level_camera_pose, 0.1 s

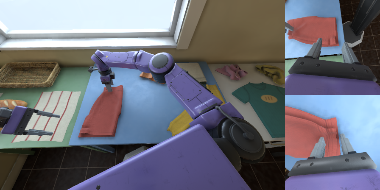R -214 570 430, 1 99 -10, -6 10 99, 47. L -378 443 135, 71 71 4, -18 24 -95, 60. Base. Head -24 57. Camera 1433, 0 84 54, 100 0 0
R446642358501599490494510599047 L406611284571571504482524405060 B500500500 E500500

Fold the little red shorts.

R446643358501599490494510599047
